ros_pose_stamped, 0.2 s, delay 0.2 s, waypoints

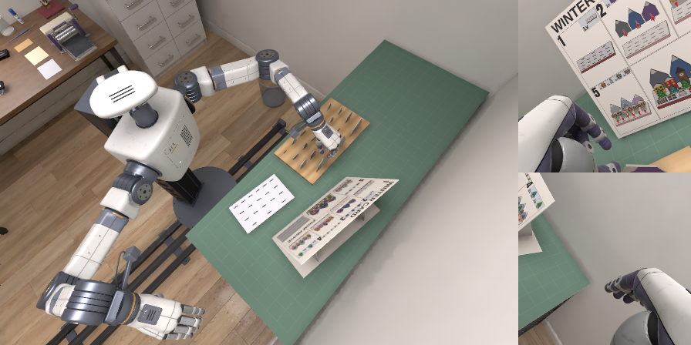R 402 -478 1164, 0 0 -100, 100 0 0, 96, tips 15 -12 123, 21 106 124, 4 106 125, -13 107 122, -28 104 102. L 658 160 955, 8 -4 -100, -93 35 -9, 6, tips 15 -31 124, 15 -61 125, 6 -44 74, -10 -40 66, -21 -39 59. Base. Camera 629 -346 1877, -19 35 -92, 94 32 -8
right_pose: {position: {x: 0.4020, y: -0.4780, z: 1.1644}, orientation: {x: -0.707, y: -0.707, z: 0.000, w: 0.000}}
right_gripper: {position: 0.0960}
right_thumb: {thumb_x: 0.0149, thumb_y: -0.0119, thumb_z: 0.1231}
right_index: {index_x: 0.0211, index_y: 0.1056, index_z: 0.1242}
right_middle: {middle_x: 0.0039, middle_y: 0.1062, middle_z: 0.1253}
right_ring: {ring_x: -0.0126, ring_y: 0.1067, ring_z: 0.1216}
right_little: {little_x: -0.0281, little_y: 0.1044, little_z: 0.1022}
left_pose: {position: {x: 0.6584, y: 0.1598, z: 0.9554}, orientation: {x: -0.569, y: 0.821, z: -0.041, w: 0.023}}
left_gripper: {position: 0.0063}
left_thumb: {thumb_x: 0.0151, thumb_y: -0.0312, thumb_z: 0.1244}
left_index: {index_x: 0.0154, index_y: -0.0614, index_z: 0.1252}
left_middle: {middle_x: 0.0063, middle_y: -0.0437, middle_z: 0.0739}
left_ring: {ring_x: -0.0097, ring_y: -0.0403, ring_z: 0.0657}
left_little: {little_x: -0.0215, little_y: -0.0389, little_z: 0.0595}
base: {forward: 0.0000, left: 0.0000, turn_left: 0.000}

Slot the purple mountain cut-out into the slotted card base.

right_pose: {position: {x: 0.4016, y: -0.4782, z: 1.1643}, orientation: {x: -0.707, y: -0.707, z: 0.000, w: 0.000}}
left_pose: {position: {x: 0.6585, y: 0.1598, z: 0.9404}, orientation: {x: -0.570, y: 0.820, z: -0.041, w: 0.024}}
left_gripper: {position: 0.0092}
left_thumb: {thumb_x: 0.0148, thumb_y: -0.0294, thumb_z: 0.1249}
left_index: {index_x: 0.0146, index_y: -0.0639, index_z: 0.1257}
left_middle: {middle_x: 0.0062, middle_y: -0.0444, middle_z: 0.0740}
left_ring: {ring_x: -0.0098, ring_y: -0.0404, ring_z: 0.0652}
left_little: {little_x: -0.0213, little_y: -0.0390, little_z: 0.0597}
base: {forward: -0.0001, left: -0.0001, turn_left: 0.000}
